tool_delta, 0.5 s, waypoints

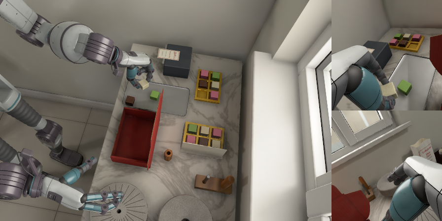R -143 820 188, 71 50 50, 62 -11 -78, 119, tips 21 -14 152, 30 130 154, 6 130 155. L -48 902 589, 14 97 -17, -78 0 -63, 13, tips 21 -35 153, 23 -83 155, 9 -54 83. Base. Camera 1792, 4 89 46, 100 -5 0

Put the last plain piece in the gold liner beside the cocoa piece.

R500500501500500500500 L573435430491501533487t500493499i501507498m500498496
